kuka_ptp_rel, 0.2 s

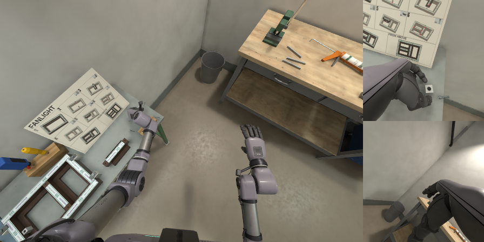R joints -32 8 129 0 -23 0, 402 -292 197, 61 -5 -79, 79 14 60, 96, tips 15 -12 123, 26 105 124, 5 106 125, -16 106 122, -40 102 103. L joints 16 -3 58 -48 -50 134, 596 326 31, 65 -9 -76, 6 -98 16, 19, tips 15 -23 124, 23 -71 126, 5 -43 74, -11 -40 66, -27 -37 59. Torso joints 608. Base. Camera 216 4 845, 36 3 -93, 8 -100 0

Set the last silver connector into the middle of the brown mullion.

R: PTP_REL {A1 -0.06, A2 0.03, A3 0.01, A4 -0.04, A5 0.03, A6 0.06}
L: PTP_REL {A1 1.46, A2 0.10, A3 -3.57, A4 -1.22, A5 1.39, A6 2.08}
L: GRIP(19.2)
